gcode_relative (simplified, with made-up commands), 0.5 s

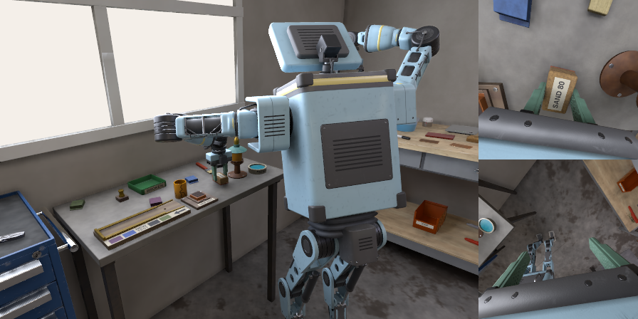R 398 -312 416, 0 0 -100, 0 -100 0, 110. L 354 351 39, 0 -1 -100, 33 -94 1, 44. Base. Camera -920 588 584, 91 -24 -34, -26 -97 -3

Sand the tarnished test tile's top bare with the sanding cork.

T2 G91 G1 X-61.5 Y59.6 Z30.8 A0.0 B-0.2 C5.2 S31.6
